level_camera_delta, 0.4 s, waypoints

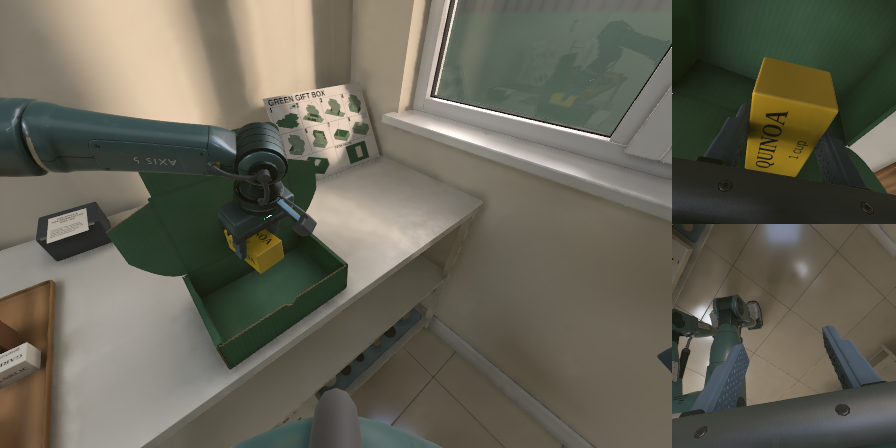R 395 280 120, 0 100 -1, 100 0 0, 70. L -150 335 357, -26 94 22, -66 0 -75, 55. Base. Head 0 39. Camera 478, 0 63 78, 100 0 0

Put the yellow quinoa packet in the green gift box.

R500500500500500500500 L551557553500519500497 B500500500 E500500
